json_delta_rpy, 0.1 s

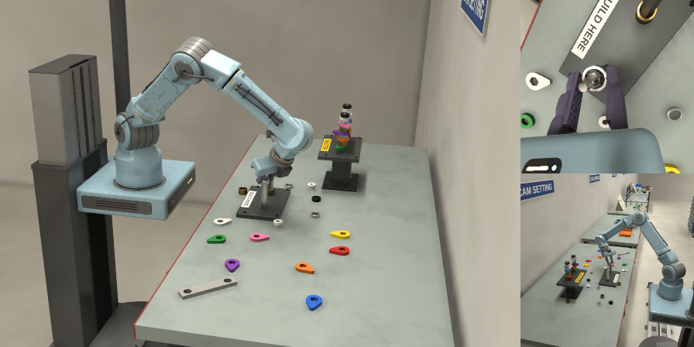R 502 -129 107, -41 40 -82, 70 71 0, 26. Base. Camera 790 -1773 783, -17 91 -37, 98 20 2

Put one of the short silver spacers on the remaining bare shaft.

{"arm": {"position": {"x": 0.6, "y": 0.6, "z": -10.0}, "grip": 0.25}}
